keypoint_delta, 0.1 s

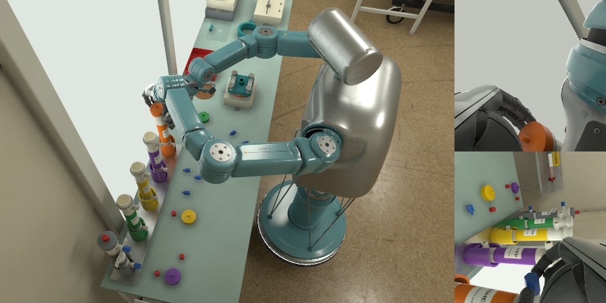R -186 1027 811, -61 79 8, -15 -1 -99, 2, tips 20 36 103, 19 59 107, 6 45 63. L -212 972 822, -1 100 0, 73 1 -68, 44, tips 11 -20 124, 21 -78 126, 4 -80 126. Base. Camera 1254, 2 83 55, 100 -3 0

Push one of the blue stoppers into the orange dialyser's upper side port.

R491501506498500498499500507t501521488i504478485m500500500 L504501501491499509513500490t507468490i499528492m501520494 B500500500
